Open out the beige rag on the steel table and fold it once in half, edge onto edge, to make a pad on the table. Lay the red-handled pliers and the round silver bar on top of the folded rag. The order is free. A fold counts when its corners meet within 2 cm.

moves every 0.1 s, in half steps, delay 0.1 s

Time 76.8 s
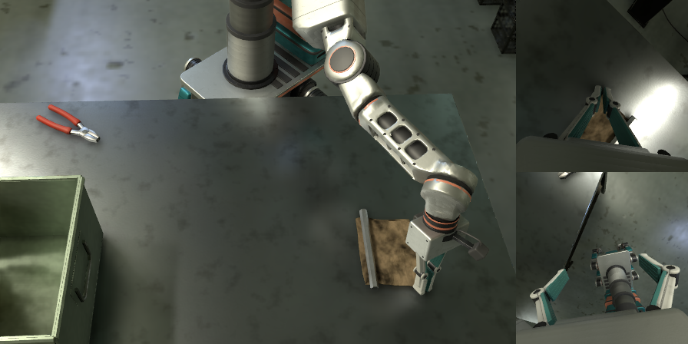C553 R445703538500600500432500573144e393647604 L597767374504597475412491453006e560706468

L492468520508526497500
L488462530510538497531
L485454537512546496500
L485454539514546497515
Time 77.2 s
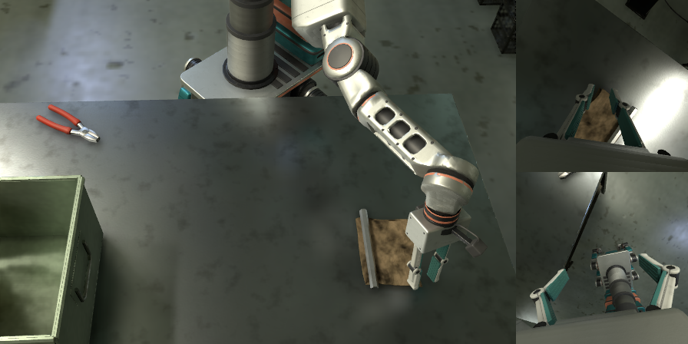C553 R445703538500600500432500573144e394647604 L596761377504598478406496465045e557704468

L487462532512538498500
L491474522509528499500e503496499
L496486511
hold
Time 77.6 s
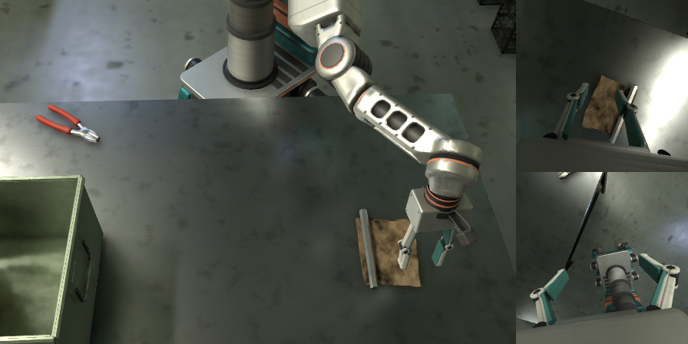C553 R445703538500600500432500573144e394647604 L594754383501599484401499489060e555704467

hold
hold
L480500503500506500500
L453500505496514499505
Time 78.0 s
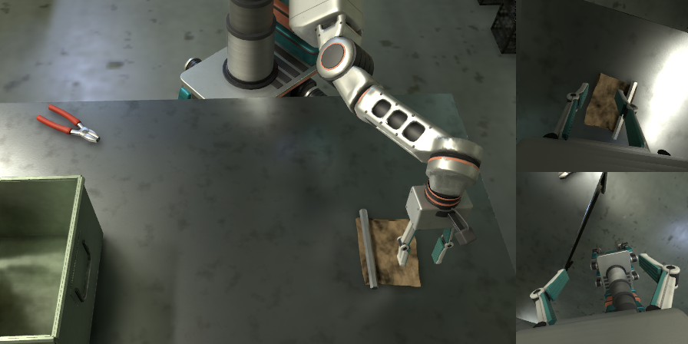C553 R445703538500600500432500573144e393647604 L593753384501599485400500492060e555704467

L413500507493524497500
L383498507491530494509
L363498510491536494500
L354496511490540494504
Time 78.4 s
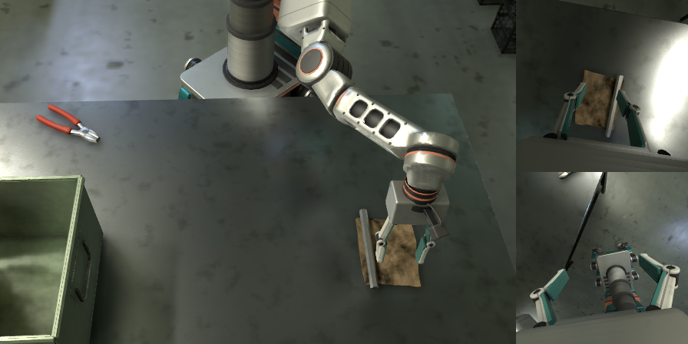C553 R445703538500600500432500573144e394646604 L580753385500598481400501504069e542710469

L352498510490542494500
L349498511490540494505
L349498513490540494500e410530544
L350498516489540496504
